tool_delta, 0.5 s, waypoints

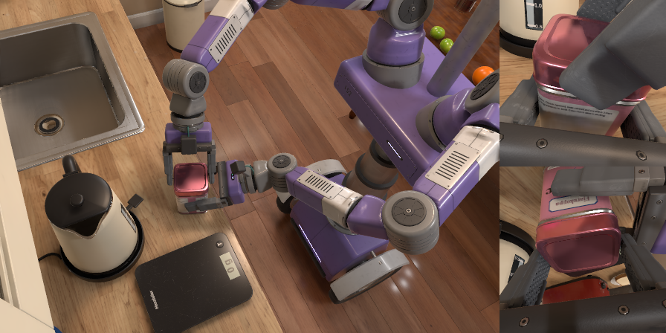R -68 790 463, 5 87 -50, 100 0 10, 81. L -71 852 464, -96 26 -10, -11 0 99, 77. Camera 908, 7 84 53, 100 -8 0

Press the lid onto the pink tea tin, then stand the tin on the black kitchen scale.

R506503450499499499513 L514496497500500500490
